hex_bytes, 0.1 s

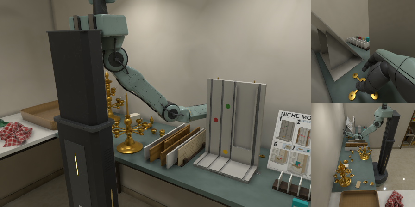R 511 621 1234, 64 77 -9, -15 0 -99, 25, tips 20 25 149, 19 87 149, 8 52 89, -13 48 80. Base. Camera 1484, -1 29 96, 100 3 0

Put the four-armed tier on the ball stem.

7EB80081A800800800C8B800800800800800800800800800800800800800800800
